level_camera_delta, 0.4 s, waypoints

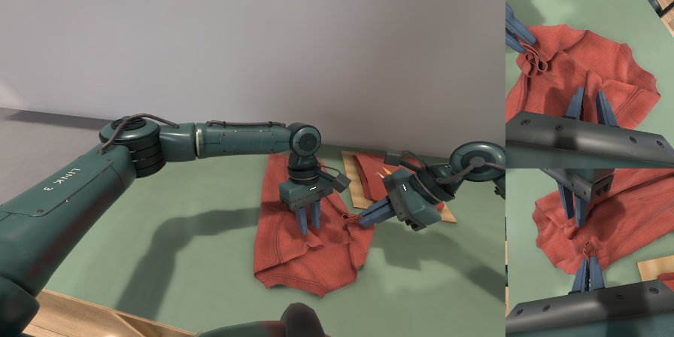R 250 373 281, -51 85 11, 21 0 98, 4. L 133 407 290, 17 93 -31, -90 2 -44, 25. Base. Head 11 39. Camera 457, 0 63 78, 100 0 0

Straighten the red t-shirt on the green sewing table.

R500500500500500500501 L464463530497447487500
